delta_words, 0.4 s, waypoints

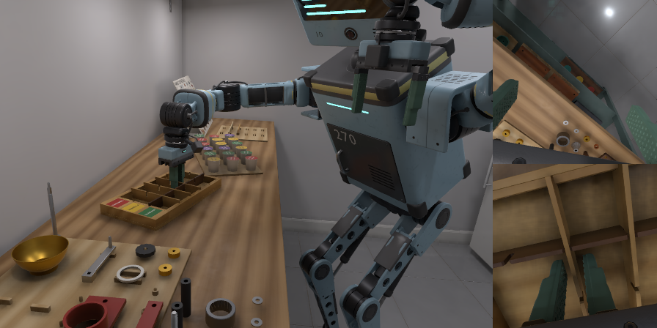R -186 389 953, 0 100 0, -42 0 -91, 18. L 249 94 619, 0 100 0, 45 0 -89, 110. Base. Camera 421, 2 31 95, 100 -5 0

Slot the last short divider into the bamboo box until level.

R right 1 up 8 open 7 L right 0 B500500500
